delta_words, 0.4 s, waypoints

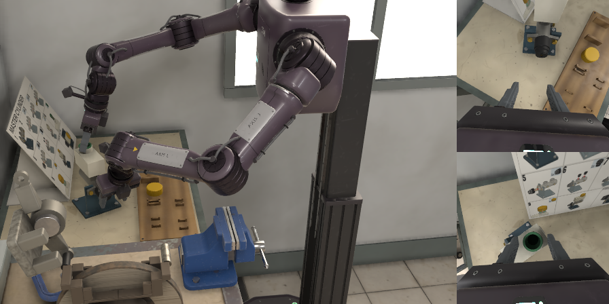R -418 876 1579, -33 95 -2, -7 0 100, 57. L -303 950 1384, -26 88 39, 82 0 57, 56. Base. Camera 1880, 1 49 87, 100 -2 0

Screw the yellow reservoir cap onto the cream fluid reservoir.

R right 5 up 10 away 1 ccw 2 tipright 1 L right 0 B500500500
